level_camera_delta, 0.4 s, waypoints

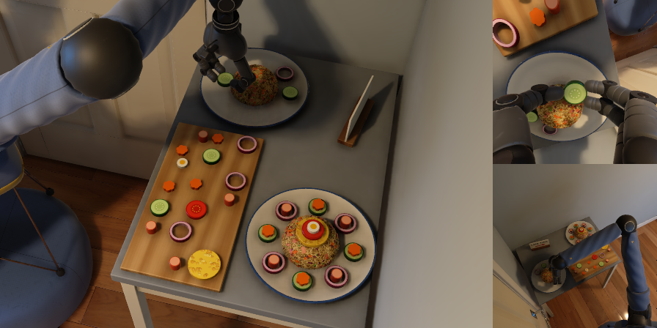R -33 1107 1077, -2 100 1, -78 -2 62, 31, tips 0 -29 159, 15 24 160, -15 25 160. Base. Camera 1181, 1 80 60, 100 -2 0

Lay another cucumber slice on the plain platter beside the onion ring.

R577509605501445499485t500503499i500498499m500497499 B500500500
